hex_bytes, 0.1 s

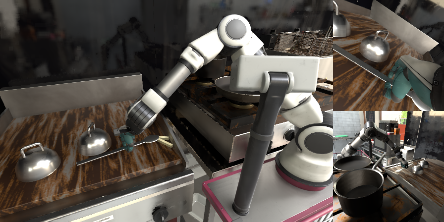R -168 477 583, -8 100 -2, -52 -3 85, 6, tips 18 32 107, 18 60 108, 6 45 63, -10 42 56. Camera 497, 0 46 89, 100 1 0

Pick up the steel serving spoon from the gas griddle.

7968627ED7E2820765FFF800800800800800800800800800800800800
